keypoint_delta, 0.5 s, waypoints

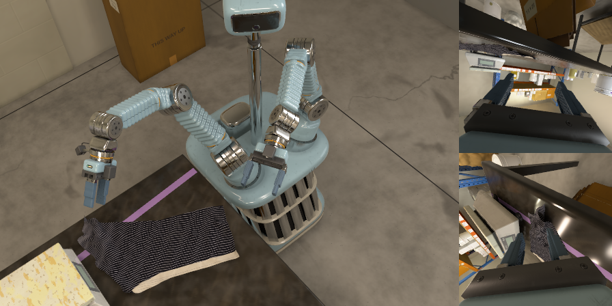R -462 1266 784, -22 68 -70, 34 72 60, 46. L 14 1279 827, -37 28 -89, 92 0 -39, 85. Camera 2250, -5 80 60, 100 6 0

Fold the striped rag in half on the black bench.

R497498504486507509527494487 L599477523551516508525515478
